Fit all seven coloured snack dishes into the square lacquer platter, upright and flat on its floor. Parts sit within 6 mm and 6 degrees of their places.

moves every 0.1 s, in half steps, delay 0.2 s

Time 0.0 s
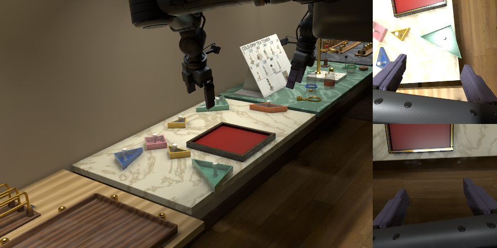C521 R595627667476597509549504587094e681539646 L505615597509593537554526420094e479529504

hold
B501500503
B503501512
B505502525
B508502537
B510503548
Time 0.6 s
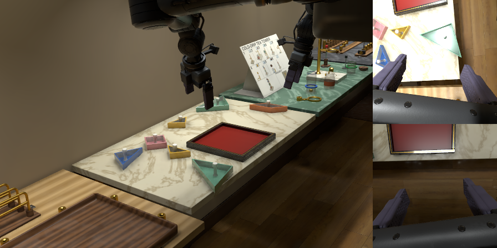C521 R586627667476597507544504590094e675539649 L500615592507593537559526423094e478529499

B512504557
B514505564
B515505570
B516505575
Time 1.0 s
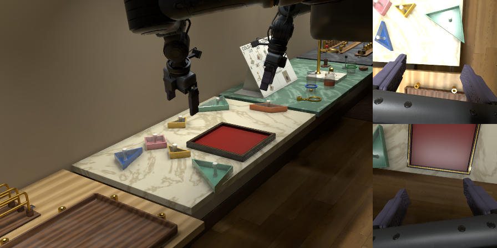C521 R555627663475597503527504596094e648539661 L484615574500593538571527435094e479529480

B516505577
B516506576
B515506573
B514505569
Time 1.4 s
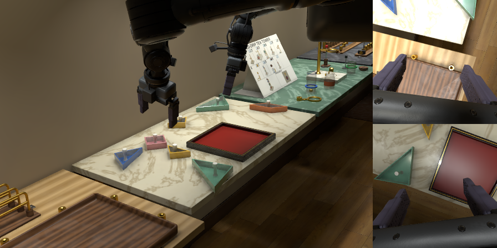C521 R522627652475597498507504600094e608539669 L470614551492593537583527451094e485529454

B513504563
B512503554
B510503545
B507503534
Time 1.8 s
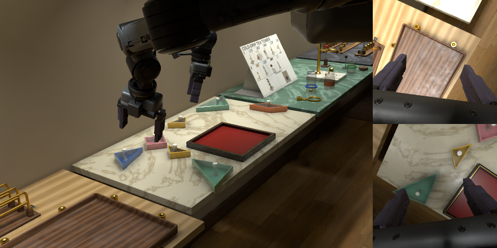C521 R493627635476597493488504599094e574539669 L462614526485593535591527468094e495529435

B505502522
B502500510
hold
hold
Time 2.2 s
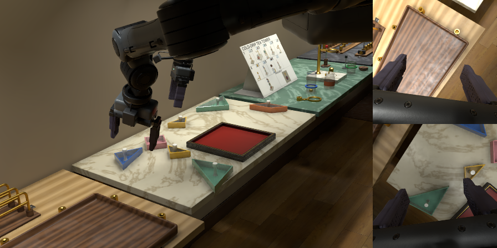C521 R482627627477597491480504598094e561539667 L459614516483593534593527475094e500529427

hold
hold
hold
R482504510498496506460 L507500497
